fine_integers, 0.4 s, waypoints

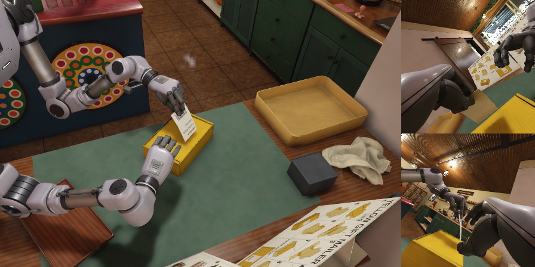R 550 -16 163, 6 83 -56, 19 54 82, 50, tips 15 15 124, 23 79 125, 5 79 126, -14 79 121, -35 80 110. L 573 140 193, 58 -27 -77, -65 42 -63, 0, tips 15 -40 124, 21 -49 125, 5 -48 125, -12 -43 56, -28 -40 51. Base. Camera 716 -617 888, -6 69 -72, 99 14 5
54986,-1580,16322,-3031,-27289,-14558,4967,1465,1464,12444,2340,7914,12536,500,7947,12564,-1367,7929,12140,-3499,8008,10960,57296,13957,19256,-12959,22892,-7688,0,1525,-3956,12383,2055,-4897,12519,500,-4797,12465,-1177,-4281,5559,-2771,-3999,5094,0,0,0

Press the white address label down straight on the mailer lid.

55016,-1396,16338,-3103,-27248,-14641,4911,1433,1457,12425,2333,7933,12537,500,7908,12508,-1351,7948,12142,-3491,8045,10967,56845,14313,16169,-12957,22891,-7686,0,2011,-7401,10590,1861,-2764,11442,500,-3195,11448,-1167,-4285,5552,-2750,-4007,5088,-1,-11,2
